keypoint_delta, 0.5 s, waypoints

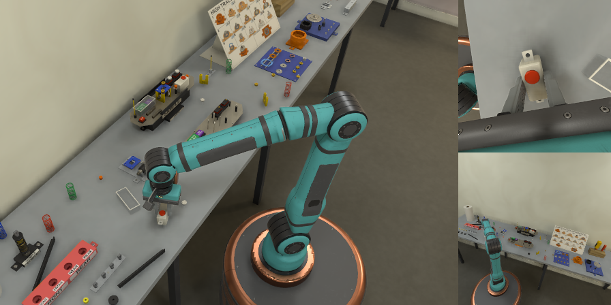R -139 1231 886, 0 100 0, -99 0 13, 30. Camera 2125, 4 73 68, 100 -6 0

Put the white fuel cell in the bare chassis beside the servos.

R518434541496500512505500489
